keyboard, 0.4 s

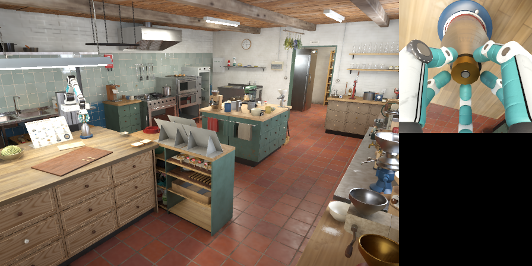R -1392 771 2995, -1 100 0, -38 -1 93, 44, tips 0 -30 146, 28 -9 146, 17 24 146, -18 25 146, -28 -9 146. Base. Camera 975, 0 30 96, 100 0 0

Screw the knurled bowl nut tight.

> w1 e1 x13 thumb 0 5 0 index -5 1 0 middle -2 -4 0 ring 4 -5 0 little 6 2 0
